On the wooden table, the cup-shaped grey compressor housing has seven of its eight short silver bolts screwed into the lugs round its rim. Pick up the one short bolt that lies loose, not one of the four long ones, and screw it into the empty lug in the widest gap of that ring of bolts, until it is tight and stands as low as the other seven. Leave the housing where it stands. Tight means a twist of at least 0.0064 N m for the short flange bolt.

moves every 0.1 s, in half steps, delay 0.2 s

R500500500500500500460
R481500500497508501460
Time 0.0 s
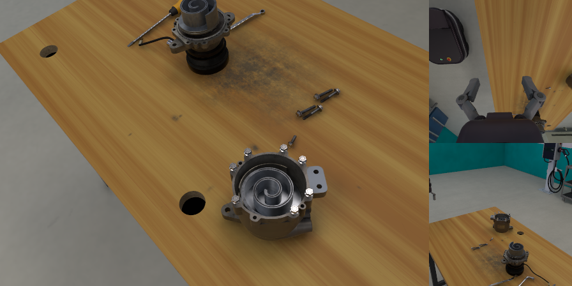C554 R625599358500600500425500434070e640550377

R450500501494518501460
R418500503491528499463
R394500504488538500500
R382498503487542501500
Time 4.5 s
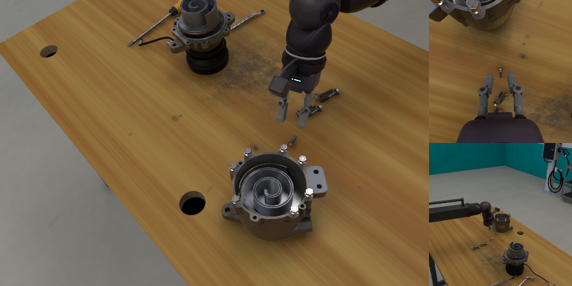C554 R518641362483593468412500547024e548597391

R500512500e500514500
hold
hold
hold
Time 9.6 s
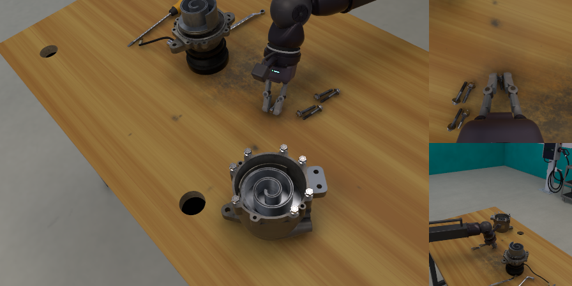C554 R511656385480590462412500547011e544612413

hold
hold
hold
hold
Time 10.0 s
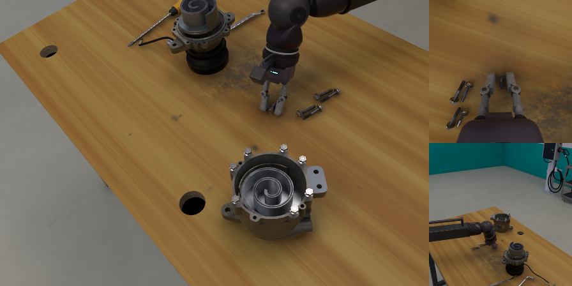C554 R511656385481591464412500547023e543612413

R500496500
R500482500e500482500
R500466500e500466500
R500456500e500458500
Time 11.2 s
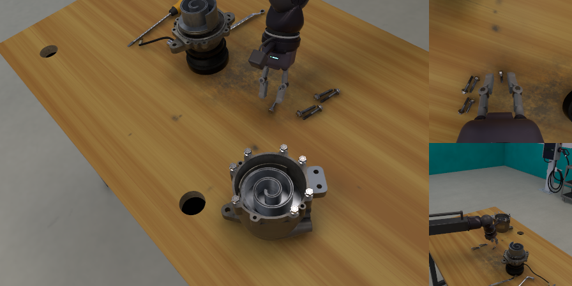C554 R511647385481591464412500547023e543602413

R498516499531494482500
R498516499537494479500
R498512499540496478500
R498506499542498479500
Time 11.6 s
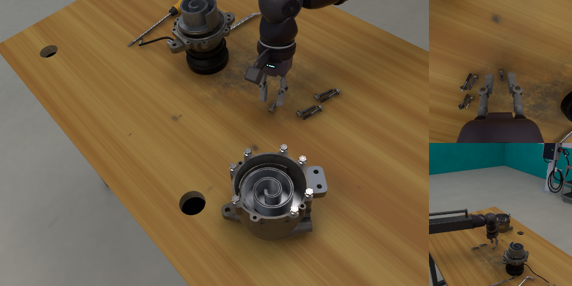C554 R511650384494598484410502544023e536602404

R498498499542500479500
R498490499541500481500
R498484499541502481500
R499480497540504482500
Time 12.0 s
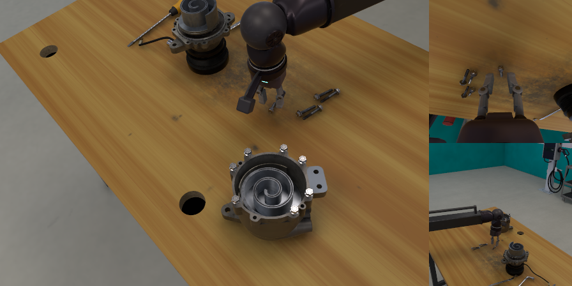C554 R510650384509598515410502544023e528602389

R499480497532506487500
R498486499523504491500
R500490500512502496500
hold
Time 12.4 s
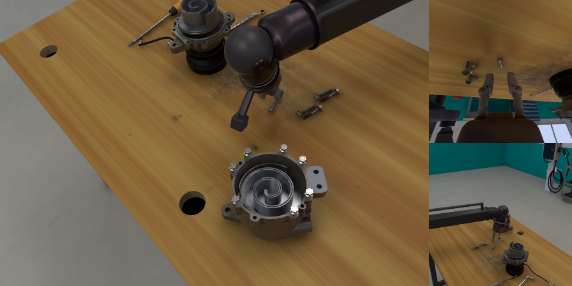C554 R510647384520591537412500547023e522602379

R502498501501500498500
hold
hold
hold
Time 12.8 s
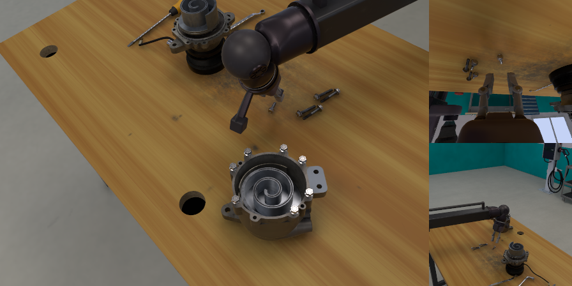C554 R510646384521590539412500547023e522602378

R498500499499492502500
R498500496499486502500
hold
hold
hold
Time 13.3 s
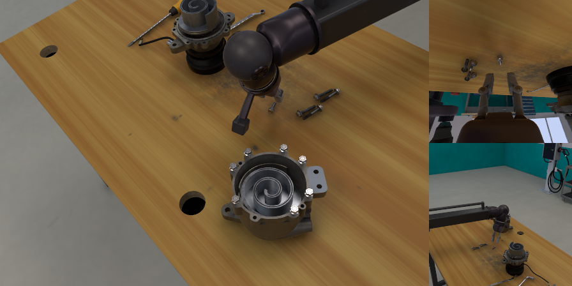C554 R510646383518590540409500542023e523602377

R500504500
R500518500e503518499
R500534500e503534499
R500544500e502542501
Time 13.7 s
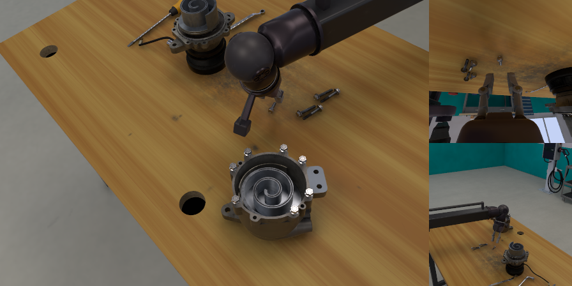C554 R510648383518590540409500542023e523604377

R500542500e501544498
R499532502e501532498
hold
hold
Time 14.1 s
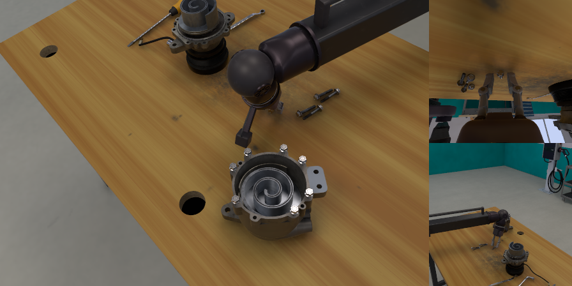C554 R510656383518590540409500542023e523612377

R500500500
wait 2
R500502500
R500504500
R500506500
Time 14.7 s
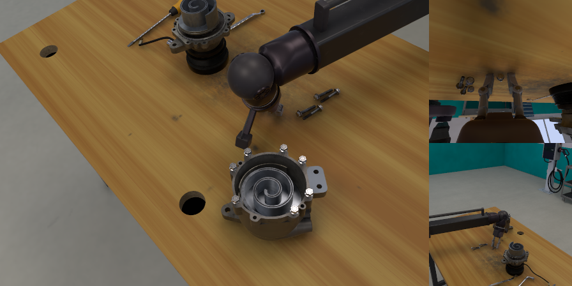C554 R510657383518590540409500542024e523613377

R500506500500498500500
hold
R499504502500500500500
hold
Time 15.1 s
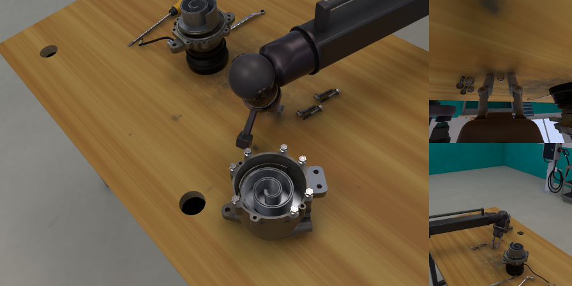C554 R510657383518590540409499541024e523613377

hold
R499504502500500500490
R499504502500500500490
R499504502498500499490
R496506502499500502491
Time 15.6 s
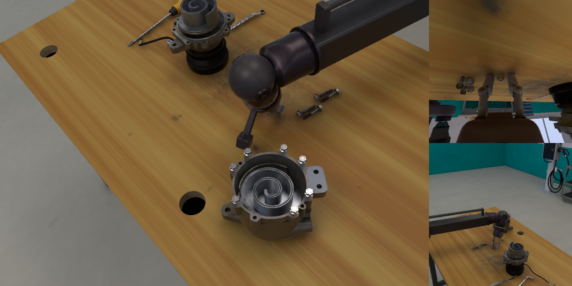C554 R511657383518590541409500541019e523613376

R496506502499500502491
R493506503499500502493
R493506503500500500494
R493506503499500502494
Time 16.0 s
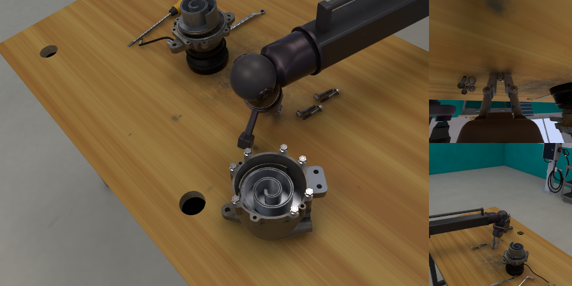C554 R511657383518590540409500541012e523613376

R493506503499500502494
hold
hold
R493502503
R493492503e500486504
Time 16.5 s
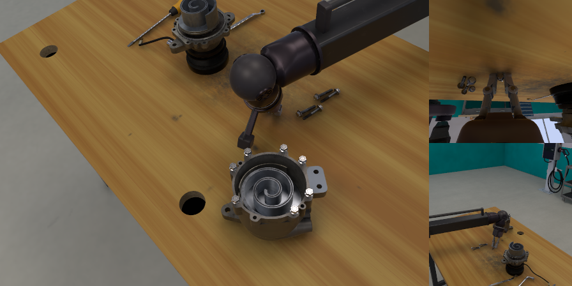C554 R511657383518590540409500541011e523613376

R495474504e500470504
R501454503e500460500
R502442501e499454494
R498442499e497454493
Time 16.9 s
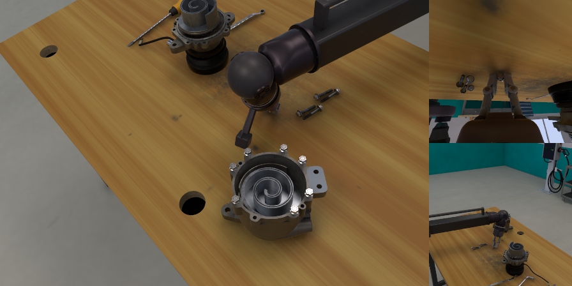C554 R510653383518590540409500541012e523608377

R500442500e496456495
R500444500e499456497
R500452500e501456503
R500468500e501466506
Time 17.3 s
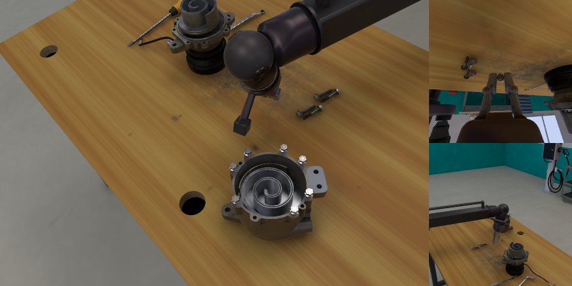C554 R510642383518589541409500541013e523597376

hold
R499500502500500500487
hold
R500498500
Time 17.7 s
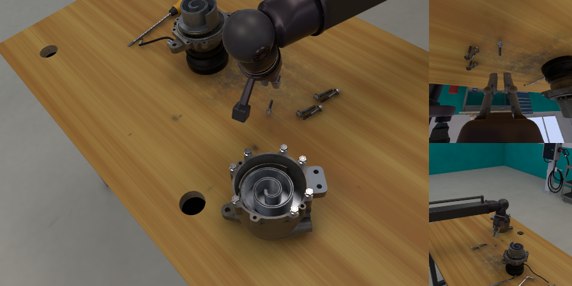C554 R510637383518590540409500541000e523593377

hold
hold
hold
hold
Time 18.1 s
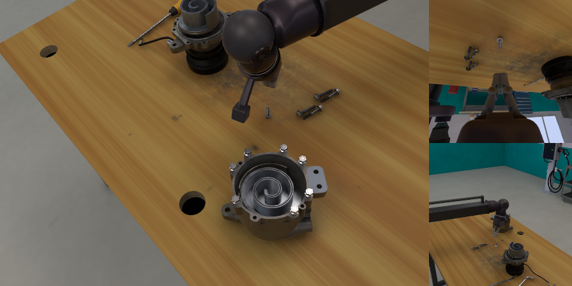C554 R510637383518590540409500541000e523593377

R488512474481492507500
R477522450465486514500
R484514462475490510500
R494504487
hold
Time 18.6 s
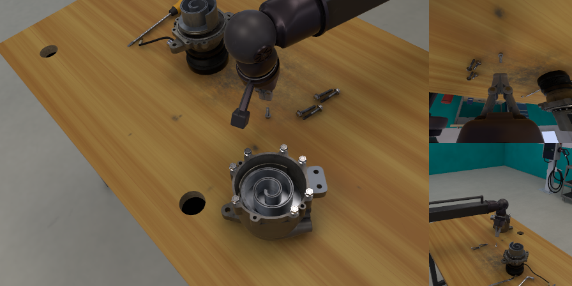C554 R507640376510596526406500535000e524593377

hold
R500504500
R500518500e500518500
R500534500e500534500
R500546500e502542501
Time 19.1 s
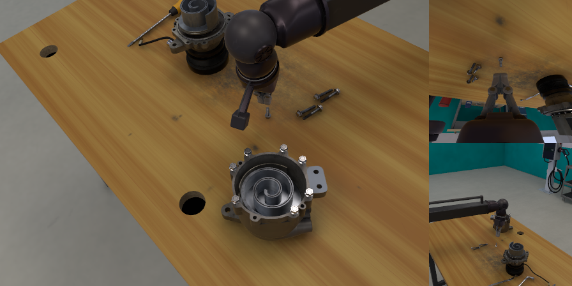C554 R507641376509596525406500535000e524595377

R500546500e502544501
R500540500e500540500
R500524500e500524500
hold
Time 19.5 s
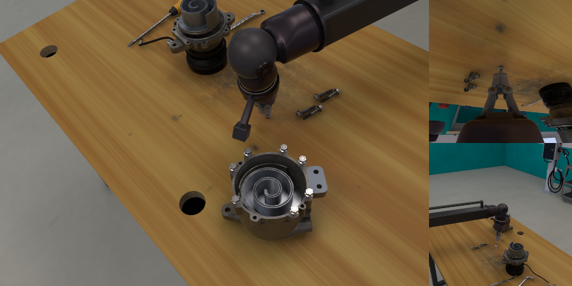C554 R507650376509596525406500535000e524604377

hold
hold
hold
R503500507
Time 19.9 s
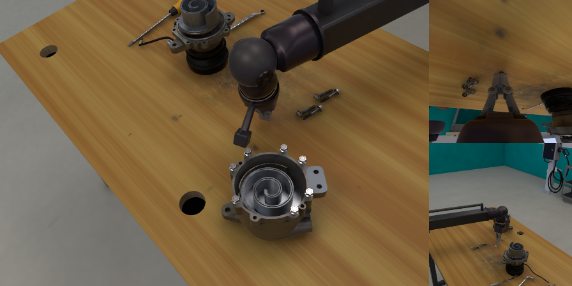C554 R507652376509596525406500535000e524605377

R504500512
R503500514
R502500511
R504500509
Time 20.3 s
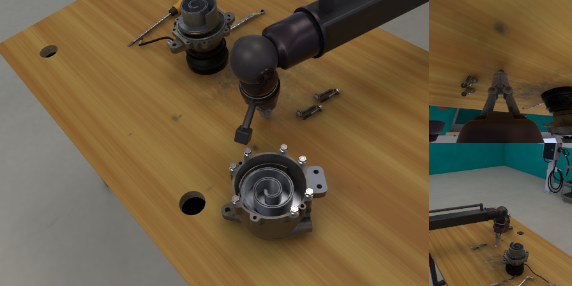C554 R508652378509596525406500535000e525605379

R505500510
R504500512
R504500512
R504500509
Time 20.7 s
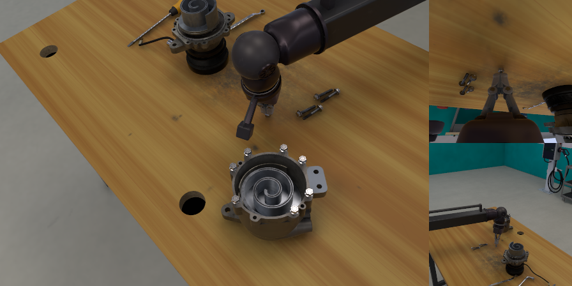C554 R509652380509596525406500535000e526605381

R504498509503498499524
R503496507508496498500
R501492503514494497500
R499490502518492495500
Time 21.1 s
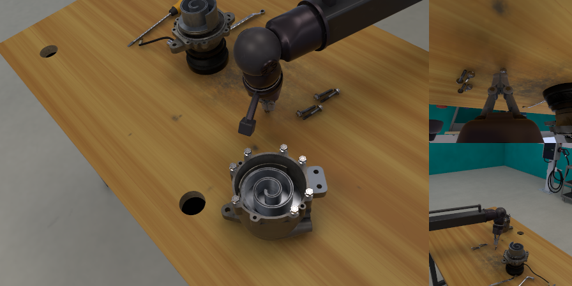C554 R509652382510595528406500533005e526605382

R500488500519492493500
R498490499513494494500
R498494499509498496500
R499496502
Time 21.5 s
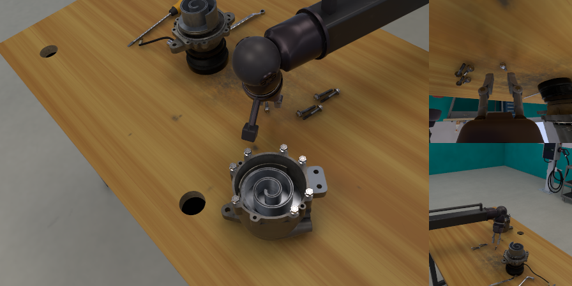C554 R509649382512591540404500528024e525605376

hold
hold
hold
R500500504500484500500
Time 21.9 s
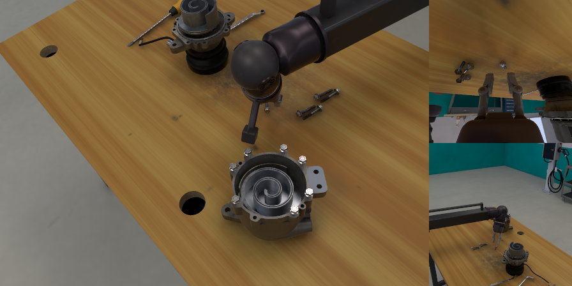C554 R509649382512590542404500528024e525605375

R497500508500470500500
R497498508500464500500
R496498507500466500500
R500500504500480500500
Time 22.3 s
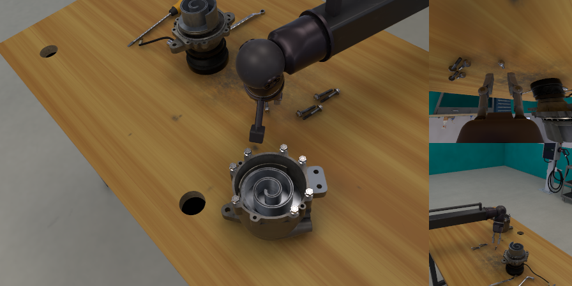C554 R509649384504590543401500510024e528605376

hold
R500500500
hold
R500500500
